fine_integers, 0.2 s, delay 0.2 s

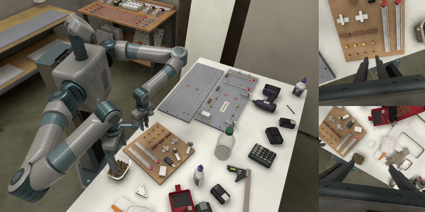R 425 -399 1165, 0 0 -100, 18 -98 0, 122. L 382 -35 914, -1 0 -100, -46 -89 0, 24. Base. Camera 750 -828 1971, -23 67 -71, 95 30 -2
42464,-39898,116451,31252,2782,2,12173,38189,-3506,91442,30521,-7349,-85,2442,0,0,0

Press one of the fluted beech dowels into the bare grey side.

42453,-39901,116450,31251,2781,-4,12173,38122,-4594,86635,30506,-7333,-12,2442,-3,3,-2
